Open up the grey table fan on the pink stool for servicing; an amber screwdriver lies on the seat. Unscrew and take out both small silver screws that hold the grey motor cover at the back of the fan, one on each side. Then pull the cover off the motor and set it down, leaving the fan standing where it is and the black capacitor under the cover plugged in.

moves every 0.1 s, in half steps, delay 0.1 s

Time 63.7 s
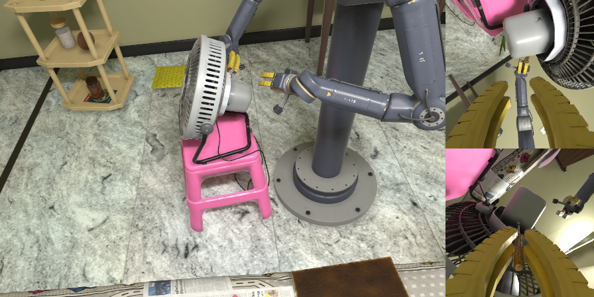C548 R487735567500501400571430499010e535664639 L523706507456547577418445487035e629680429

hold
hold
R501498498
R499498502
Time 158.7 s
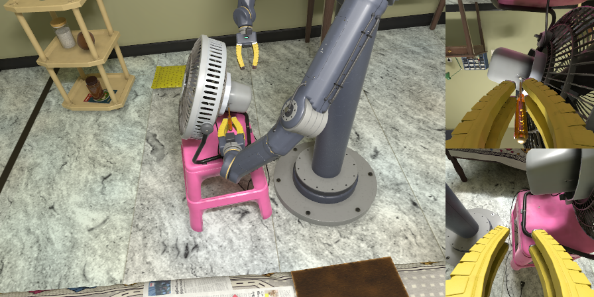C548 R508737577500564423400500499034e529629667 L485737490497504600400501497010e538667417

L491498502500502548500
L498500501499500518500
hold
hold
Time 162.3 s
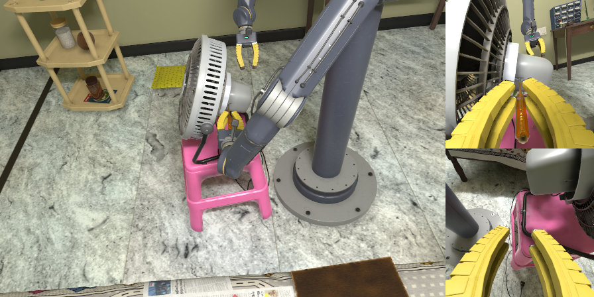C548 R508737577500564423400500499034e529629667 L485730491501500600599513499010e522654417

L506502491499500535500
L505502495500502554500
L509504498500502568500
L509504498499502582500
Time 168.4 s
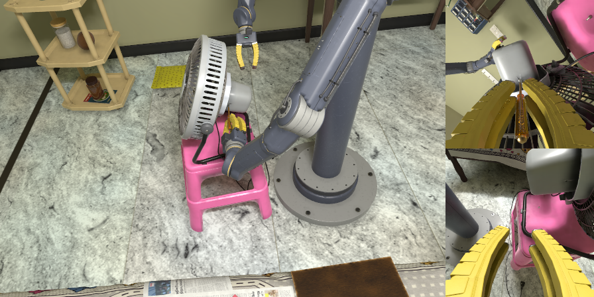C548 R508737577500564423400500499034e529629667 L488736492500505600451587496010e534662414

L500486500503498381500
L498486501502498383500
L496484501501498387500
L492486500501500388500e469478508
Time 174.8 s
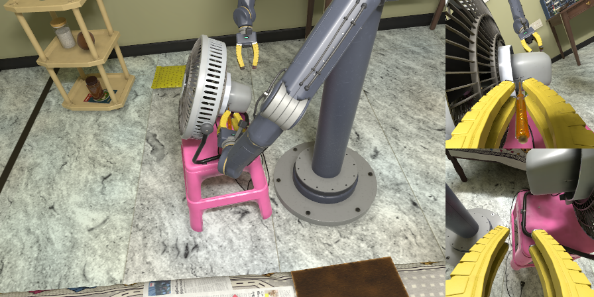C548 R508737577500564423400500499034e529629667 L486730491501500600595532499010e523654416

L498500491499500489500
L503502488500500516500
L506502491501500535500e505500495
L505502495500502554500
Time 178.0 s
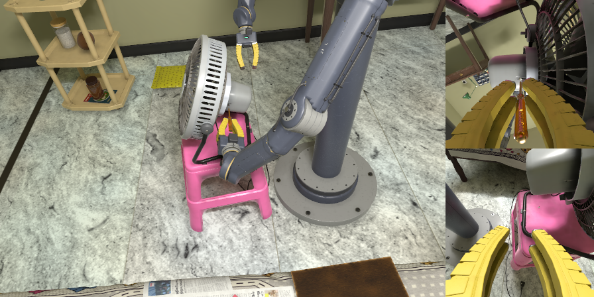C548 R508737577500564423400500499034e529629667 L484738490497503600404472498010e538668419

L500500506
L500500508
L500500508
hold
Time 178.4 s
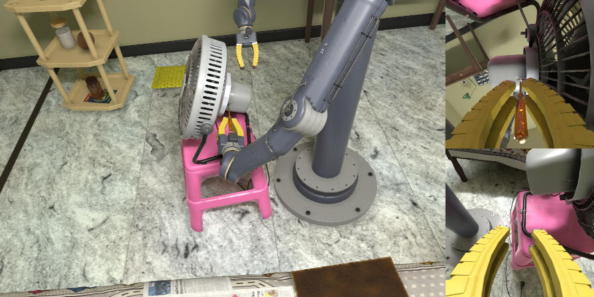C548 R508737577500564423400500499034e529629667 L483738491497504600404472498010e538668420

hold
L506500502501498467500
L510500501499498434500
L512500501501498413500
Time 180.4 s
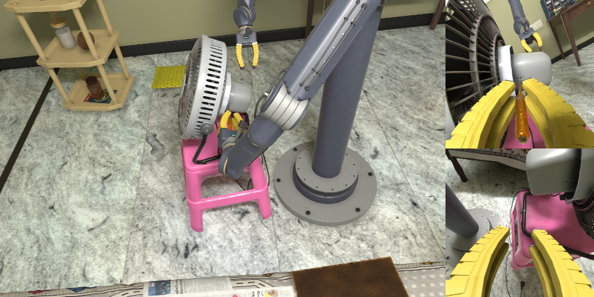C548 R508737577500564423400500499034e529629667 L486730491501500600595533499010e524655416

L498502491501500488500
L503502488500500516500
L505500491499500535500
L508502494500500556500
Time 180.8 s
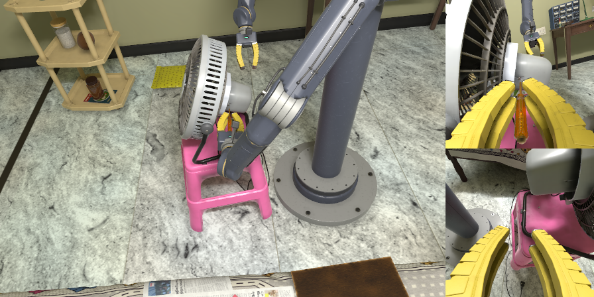C548 R508737577500564423400500499034e529629667 L485730490501499600598517499010e523655417

L509504498500502570500e510504492
L508506500499502581500e512506493
L508506500499502589500e515506490
L508510500499502595500
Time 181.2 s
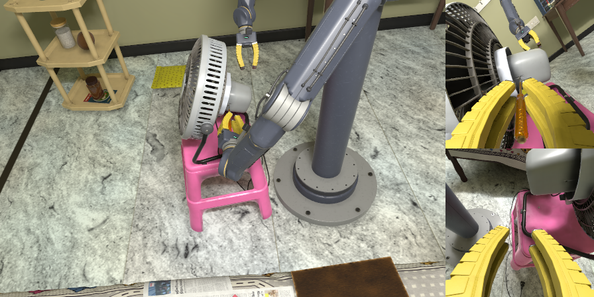C548 R508737577500564423400500499034e529629667 L487731489502501600580560498010e525655415

L508510500498502601500
L506512502499502605500
L504512499498500609500
L500514500499500612500
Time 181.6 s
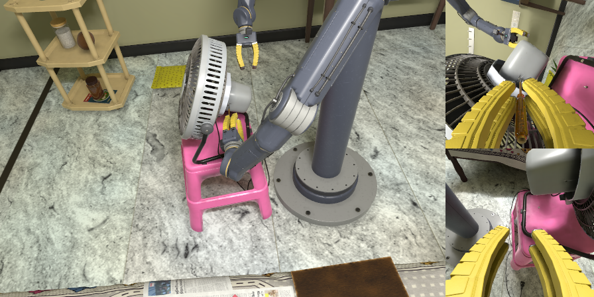C548 R508737577500564423400500499034e529629667 L488733489502503600522598497010e530658413

L496514499499502612500
L494514500499502612500
L490510499497502611500
L492510500498500607500
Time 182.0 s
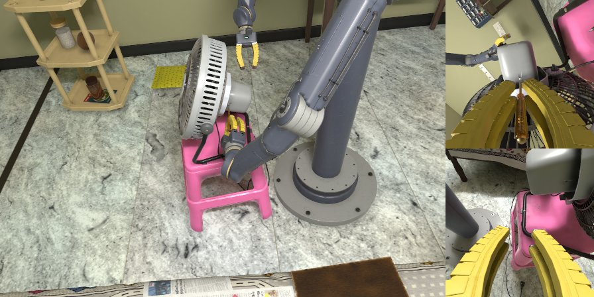C548 R508737577500564423400500499034e529629667 L488736489500504600445583497010e535663414

L487506501499500605500
L489504501498502599500
L485502500498502593500
L487502501499502587500
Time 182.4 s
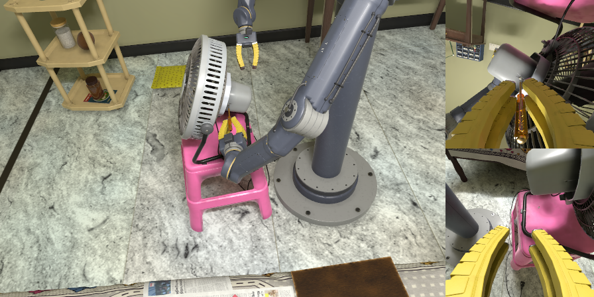C548 R508737577500564423400500499034e529629667 L486737489498505600403524497010e538666416

L492500500500500577500
L494498500500500548500
hold
hold
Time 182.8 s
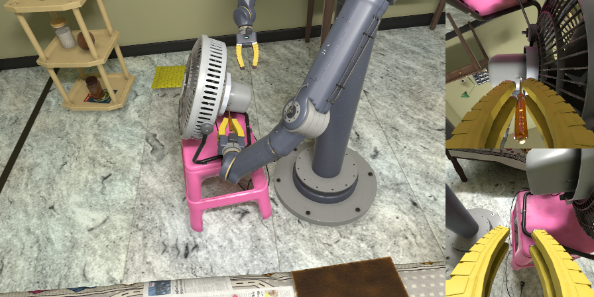C548 R508737577500564423400500499034e529629667 L484737489496504600404473497010e539668418

hold
L500502500
L500504500
L499504502
L501502504
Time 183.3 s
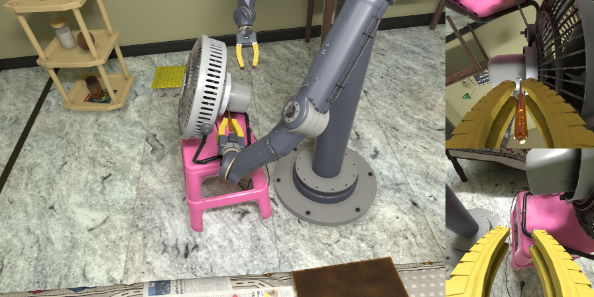C548 R508737577500564423400500499034e529629667 L483737489496504600404472498010e539668419

L501500504
L501498504
L499500504
L500500508
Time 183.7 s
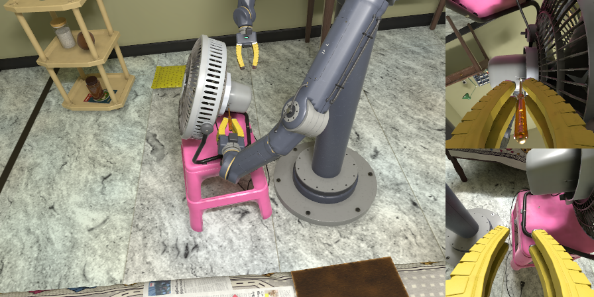C548 R508737577500564423400500499034e529629667 L484738490496504600404472498010e539668419

hold
hold
hold
L504500501499500465500e491492494
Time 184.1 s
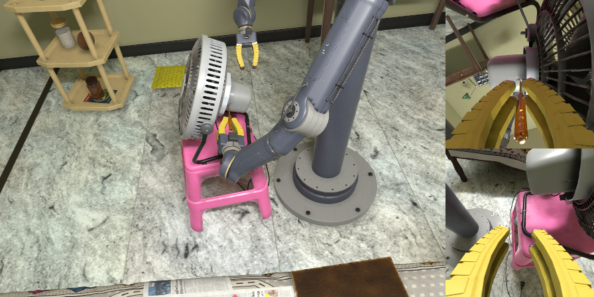C548 R508737577500564423400500499034e529629667 L484738491496504600404472498010e539669419

L510502501501498428500e489486489
L512500501501498403500e489484487
L514496502501498395500
L512494501501500397500
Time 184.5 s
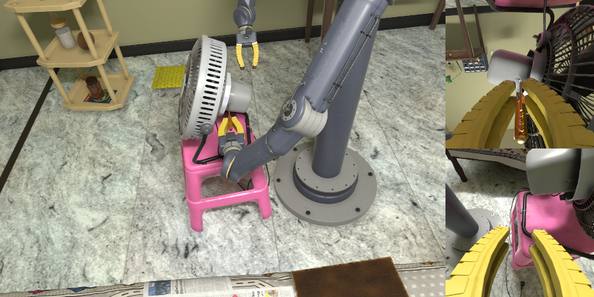C548 R508737577500564423400500499034e529629667 L485738491497505600401514496010e537667417

L510494501501500411500
L504498499501500457500
L500500500499500502500
L498502499500500516500
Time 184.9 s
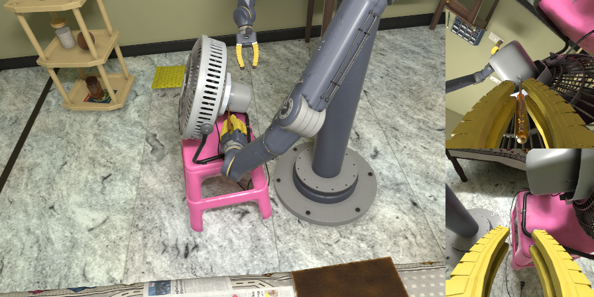C548 R508737577500564423400500499034e529629667 L487737491499505600424565496010e535664415

L499500498499500512500
L501500496
L500500494
L500500494
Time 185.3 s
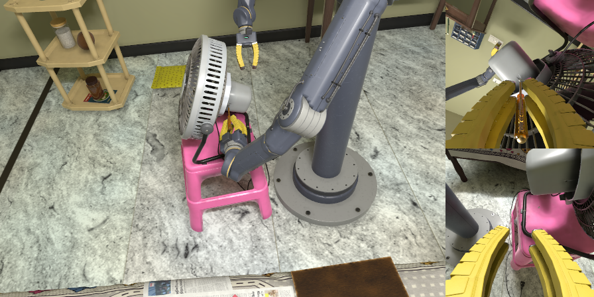C548 R508737577500564423400500499034e529629667 L487737491499505600419559496010e536664415

L500500492
L499500487
L500500485
L501500490
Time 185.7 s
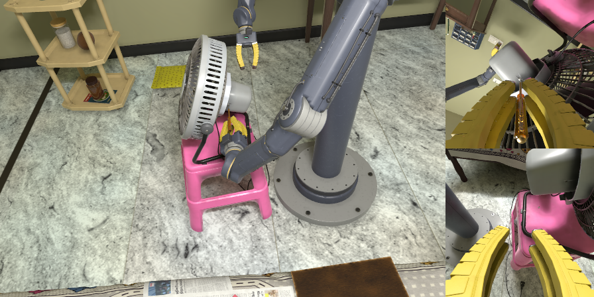C548 R508737577500564423400500499034e529629667 L487737489499505600419558496010e536664415

hold
L500500500
hold
L500502500501500502500
L503500495497502518500
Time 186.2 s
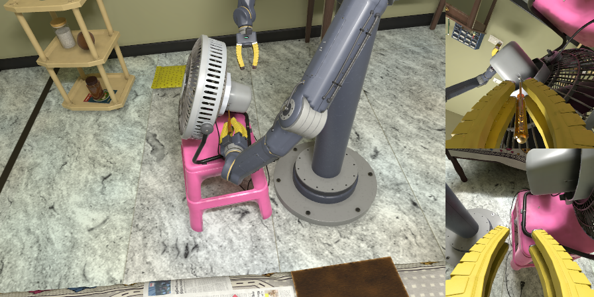C548 R508737577500564423400500499034e529629667 L487737487499505600419558496010e536664414

L509502488493504540500
L514504477489506565500
L517508474486510583500
L512510478484516591500
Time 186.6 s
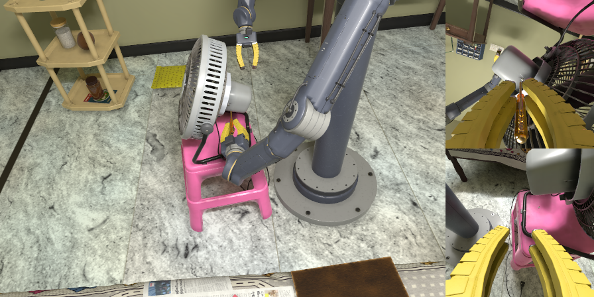C548 R508737577500564423400500499034e529629667 L489738485499509600406535496010e539663411

L510518486483520593500
L508522492485524593500
L509524490485524593500
L506524491486524591500
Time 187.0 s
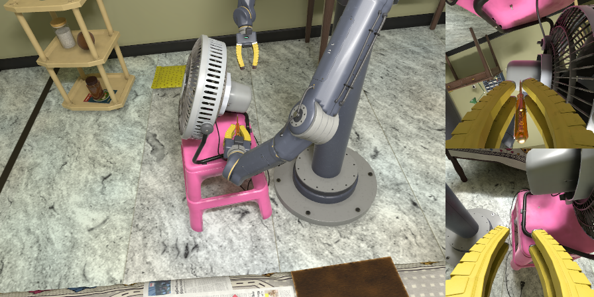C548 R508737577500564423400500499034e529629667 L491741482503521598405471509010e542662407

L508524492484524591500
L508524494484524591500
L505524495486526591500e523500485
L505526497488530590500e513506497
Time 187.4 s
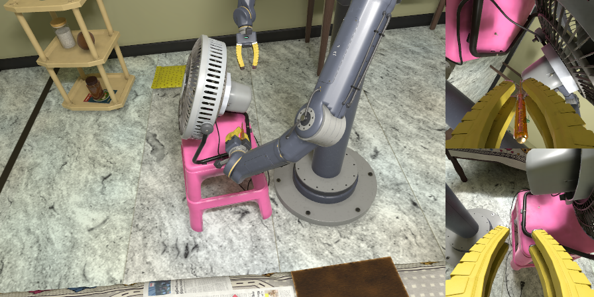C548 R508737577500564423400500499034e529629667 L492746480502533594445421529010e546662404

L502526501489536588500
L501526502489540588500
L499528502489542586500
L499528502489542586500
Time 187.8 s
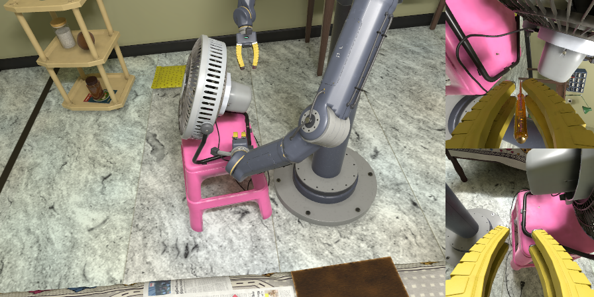C548 R508737577500564423400500499034e529629667 L493751480501542591510410541010e548664405

L501528504489542586500
L498532506491542587500
L495538509492544585500
L493544512492546585500
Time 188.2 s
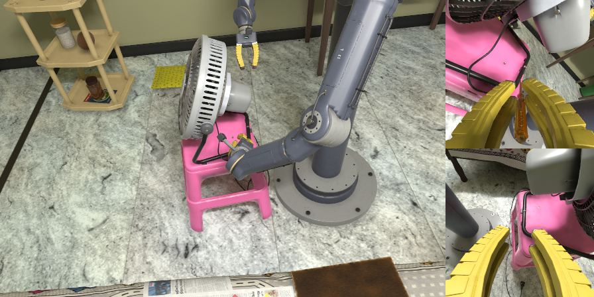C548 R508737577500564423400500499034e529629667 L493757481500548588571438534010e550667408

L491546516493546581500
L492540514494540567500
L493530511495528548500
L495516503497516526500
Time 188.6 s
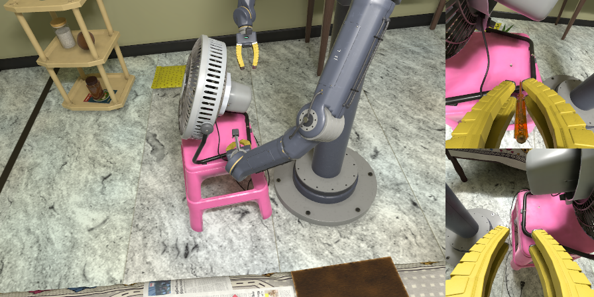C548 R508737577500564423400500499034e529629667 L491766484499552586599488508010e548672417

L500506500499506510500
hold
hold
L500514500
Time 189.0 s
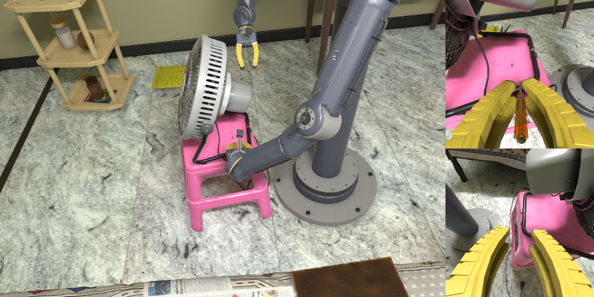C548 R508737577500564423400500499034e529629667 L491768484499553585600500501010e548673419

L500526500498500499500
L501528498492500498500
L499520496486500498500
L500516494484500500500
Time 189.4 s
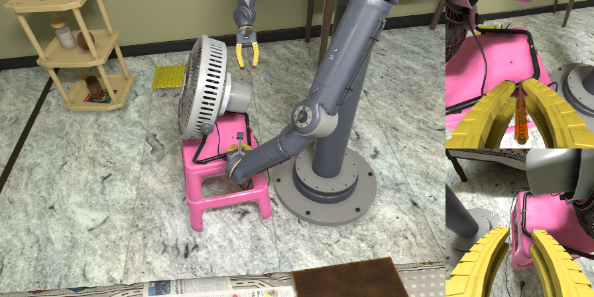C548 R508737577500564423400500499034e529629667 L491772484499554584600500501010e546674423

L500516494484500500500
L500516494484500500500
L499516496482500499500
L501516498482500499500
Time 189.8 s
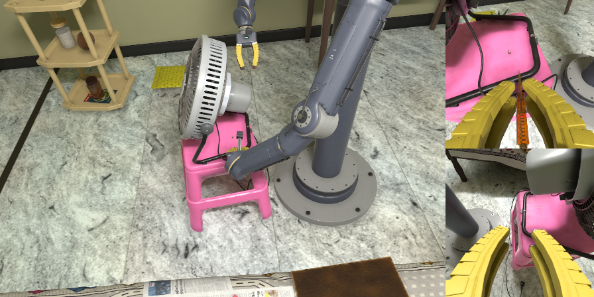C548 R508737577500564423400500499034e529629667 L491775483500563578600499501010e546673421

L501518496483500502500
L502518499483500502500
L501518498484500500500
L500518500484500500500
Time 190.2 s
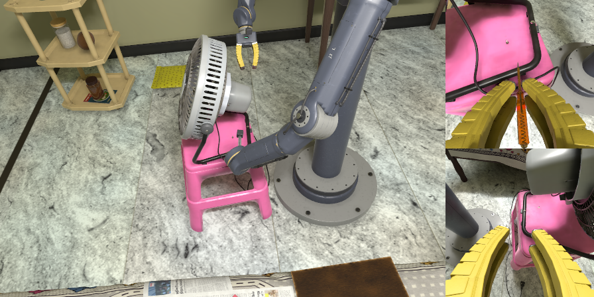C548 R508737577500564423400500499034e529629667 L491779482499572569600500501010e545672419

L500516500484500500500
L500510500
hold
hold
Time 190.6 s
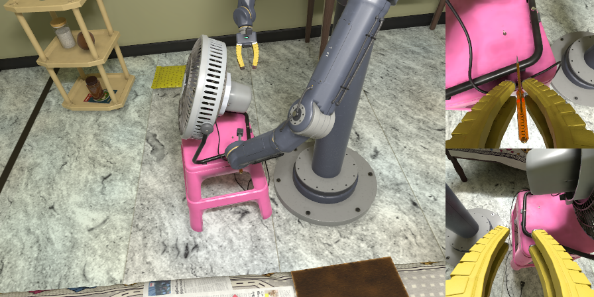C548 R508737577500564423400500499034e529629667 L491782482499579562600500501010e543671419

hold
R503496495499508489500 L515480500
R509490488497516479500 L530458498501498498500
R513484481496522468500 L543434493502492494500
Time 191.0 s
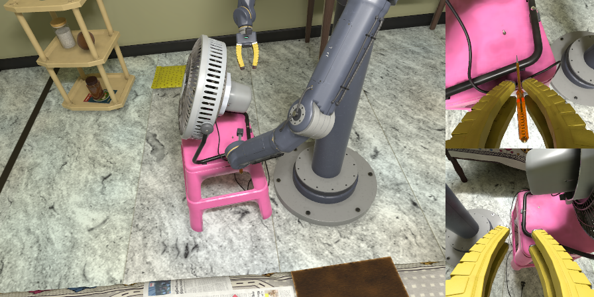C548 R508737577501564423400502501034e529629667 L492781482500579562600500501010e544670418

R516480479494526461500 L553422494507484489500
R519478474494532455500 L551424495514468477500
R521476475494534453500 L542434499520454464500
R522476473493536450500 L534440503524444459500e544478452
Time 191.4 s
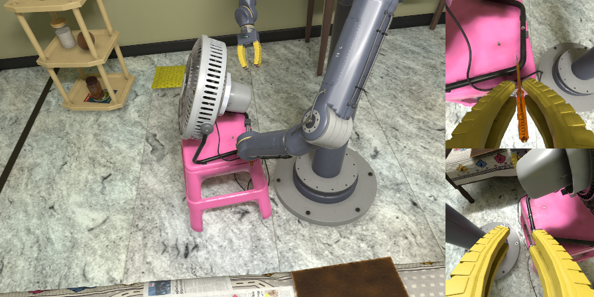C548 R511733572502561421406529519034e527627667 L502766481498577564599492514010e550662401

R522476473493536450500 L535442501524440459500e548478453
R522476473493536450500 L537442502524440459500e554480454
R520474472493536450500 L533442501524440457500e555480457
R520476472493534450500 L533442501524442457500e552476460
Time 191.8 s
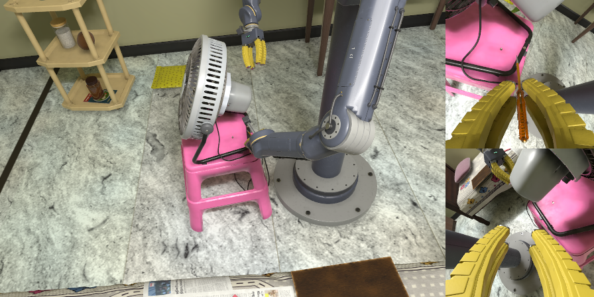C548 R516728567502556417429560538034e527627667 L509754481490568573579460547010e559657391

R520476472492534452500 L533442501522442458500e548472461
R520476472492536452500 L534442503522442458500e539468463
R520474472492536452500 L531444508522442458500e520462466
R516474471494532455500 L521448520521444462500
